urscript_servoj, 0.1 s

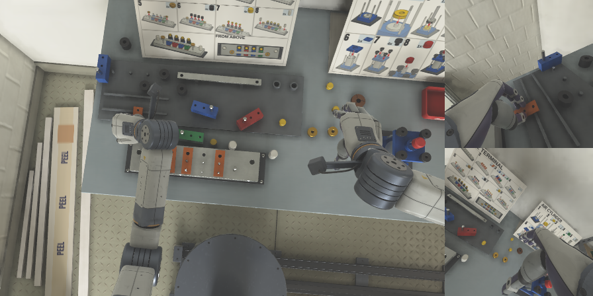R joints 93 52 -88 127 58 -83 77, 498 -162 264, 0 0 -100, 100 1 0, 96, tips 15 -12 123, 21 106 124, 4 106 125, -13 107 122, -28 104 102. L joints 15 5 -4 97 -32 -98 92, 547 337 27, 29 0 -96, 3 -100 1, 10, tips 15 -33 125, 24 -55 126, 7 -59 126, -9 -40 61, -21 -39 56. Torso joints 734. Camera 325 86 1078, 16 0 -99, 9 -100 1
servoj([1.6192, 0.9115, -1.5390, 2.2251, 1.0131, -1.4460, 1.3382]) # right
rq_move(0) # right
set_thumb([0.015, -0.012, 0.123]) # right
set_index([0.021, 0.106, 0.124]) # right
set_middle([0.004, 0.106, 0.125]) # right
set_ring([-0.013, 0.107, 0.122]) # right
set_little([-0.028, 0.104, 0.102]) # right
servoj([0.2585, 0.0952, -0.0681, 1.6922, -0.5546, -1.7030, 1.6137]) # left
rq_move(229) # left
set_thumb([0.015, -0.033, 0.125]) # left
set_index([0.024, -0.055, 0.126]) # left
set_middle([0.007, -0.059, 0.126]) # left
set_ring([-0.009, -0.040, 0.061]) # left
set_little([-0.021, -0.039, 0.056]) # left
set_torso([0.734])

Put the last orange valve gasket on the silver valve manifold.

servoj([0.2584, 0.0957, -0.0678, 1.6896, -0.5539, -1.7009, 1.6143]) # left
rq_move(255) # left
set_thumb([0.016, -0.041, 0.123]) # left
set_index([0.023, -0.052, 0.124]) # left
set_middle([0.007, -0.056, 0.125]) # left
set_ring([-0.010, -0.040, 0.058]) # left
set_little([-0.021, -0.040, 0.054]) # left
